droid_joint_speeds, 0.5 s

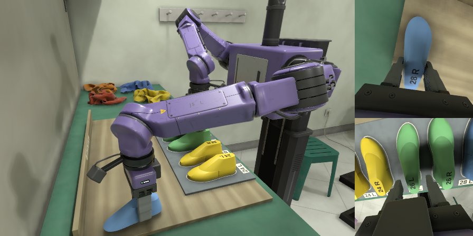R joints 127 1 63 101 -33 -74 101, 377 78 928, 0 1 -100, 2 -100 -1, 52. L joints 100 39 63 59 -45 -91 -130, 633 343 862, 0 0 -100, 12 -99 0, 44. Torso joints 696. Base. Camera 676 737 1249, -29 -88 -38, -95 31 1

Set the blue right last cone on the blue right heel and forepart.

[-0.18, 0.60, -0.06, -0.09, -0.13, -0.37, -0.91, 0.45, 0.41, -0.02, -0.01, 0.78, 0.12, -0.11, 0.71, 0.64, -0.001, 0.000, 0.000, 0.000]
